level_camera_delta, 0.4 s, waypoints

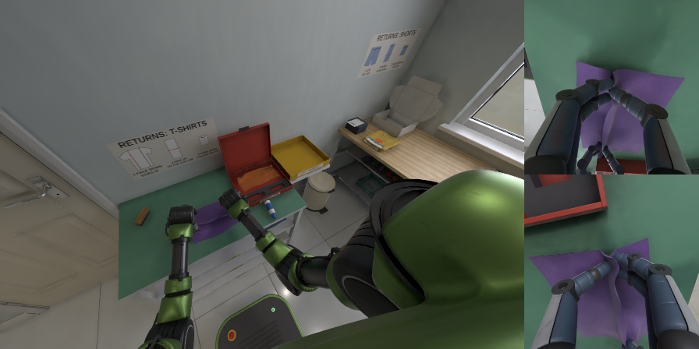R -153 818 454, 0 100 0, 39 0 -92, 2, tips 0 -9 142, 12 11 145, -12 10 144. L -323 793 363, 0 100 0, -51 0 86, 0, tips 0 6 143, 12 -7 145, -12 -7 145. Base. Camera 1615, 0 75 66, 100 0 0

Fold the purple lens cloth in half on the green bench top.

R500475500500500500498t500504499i500494499m500497499 L500500500t500494498i500505498m500505498 B500500500
